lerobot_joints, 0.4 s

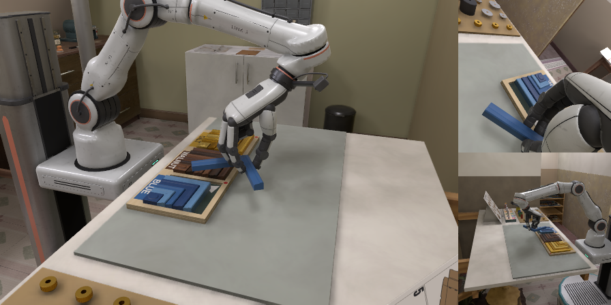R joints 5 31 75 -69 133 97, 576 -134 91, 1 0 -100, -87 -49 -1, 16, tips 21 48 176, 33 85 178, 8 85 177, -14 61 80, -31 59 73. Torso joints 389. Base. Camera 767 -878 472, -28 86 -42, 95 31 0
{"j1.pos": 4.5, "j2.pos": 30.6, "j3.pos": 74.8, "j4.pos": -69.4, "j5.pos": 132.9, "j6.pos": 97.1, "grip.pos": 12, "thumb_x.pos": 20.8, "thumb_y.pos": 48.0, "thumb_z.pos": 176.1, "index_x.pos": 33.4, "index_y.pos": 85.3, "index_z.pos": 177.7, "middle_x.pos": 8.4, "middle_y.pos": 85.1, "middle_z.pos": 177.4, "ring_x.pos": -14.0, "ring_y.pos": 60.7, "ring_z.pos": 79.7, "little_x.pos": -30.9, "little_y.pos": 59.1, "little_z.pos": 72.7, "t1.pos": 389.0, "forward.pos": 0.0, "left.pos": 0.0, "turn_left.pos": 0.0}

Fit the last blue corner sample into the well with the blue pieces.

{"j1.pos": 13.2, "j2.pos": 31.1, "j3.pos": 75.3, "j4.pos": -65.0, "j5.pos": 140.5, "j6.pos": 108.9, "grip.pos": 1, "thumb_x.pos": 22.9, "thumb_y.pos": 70.7, "thumb_z.pos": 168.3, "index_x.pos": 31.7, "index_y.pos": 74.2, "index_z.pos": 174.1, "middle_x.pos": 7.8, "middle_y.pos": 74.1, "middle_z.pos": 172.5, "ring_x.pos": -14.6, "ring_y.pos": 60.4, "ring_z.pos": 79.7, "little_x.pos": -30.3, "little_y.pos": 59.0, "little_z.pos": 72.7, "t1.pos": 389.0, "forward.pos": 0.0, "left.pos": 0.0, "turn_left.pos": 0.0}
